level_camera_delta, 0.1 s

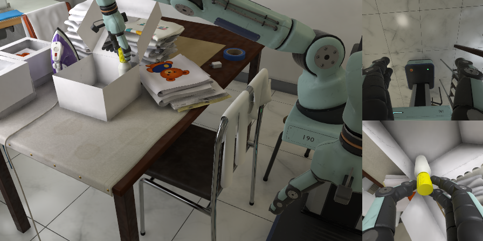R -219 519 1224, 18 97 18, -44 -8 89, 20, tips 0 -22 177, 15 26 178, -15 16 176. L 254 474 375, 0 100 0, -87 0 49, 152, tips 0 92 177, 15 -91 178, -15 -91 178. Camera 710, 0 56 83, 100 0 0

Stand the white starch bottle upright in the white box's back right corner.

R500500500500500500485t500507498i500490497m500498500 L500500500
